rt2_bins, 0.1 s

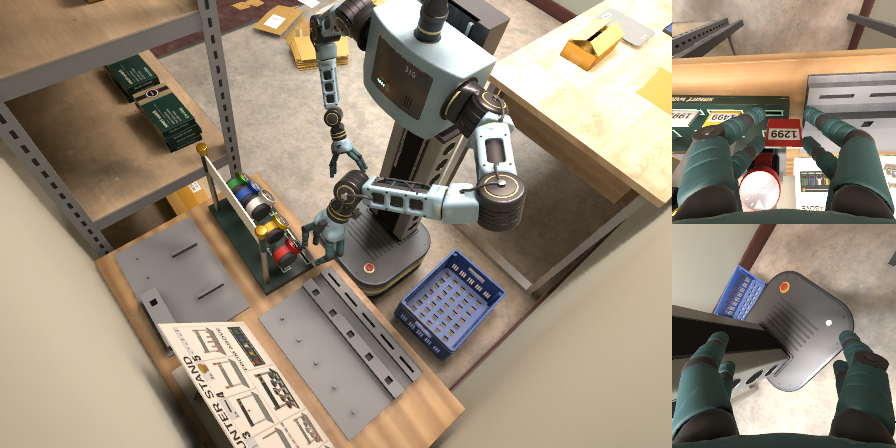R 63 -168 562, 6 61 -79, 63 -64 -45, 112, tips 19 -66 131, 19 66 131, -19 66 131, -19 -66 131. L 512 187 922, 38 0 -93, 4 100 1, 39, tips 19 28 131, 19 -27 131, -19 -28 131, -19 28 131. Base. Camera 860 562 1880, -39 -36 -85, -78 62 9

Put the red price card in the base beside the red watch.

0 128 128 128 128 128 128 0 128 128 128 128 128 128 128 128 128 128 128 128 128 125 126 128 129 128 167 128 128 128 128 128 128 128 128 128 128 128 128 128 128 128
